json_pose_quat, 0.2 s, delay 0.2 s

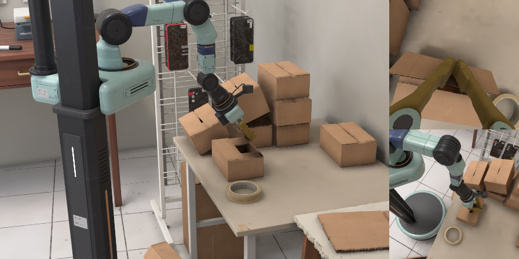R 340 -259 105, 42 -39 -82, -70 -71 -2, 0. Camera -1269 -1040 834, 80 48 -37, 51 -86 -3
{"arm": {"position": [0.340, -0.259, 0.105], "rotation": [0.106, 0.882, -0.363, 0.279], "gripper": 0.000}}

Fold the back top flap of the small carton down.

{"arm": {"position": [0.334, -0.253, 0.083], "rotation": [0.089, 0.894, -0.368, 0.238], "gripper": 0.001}}
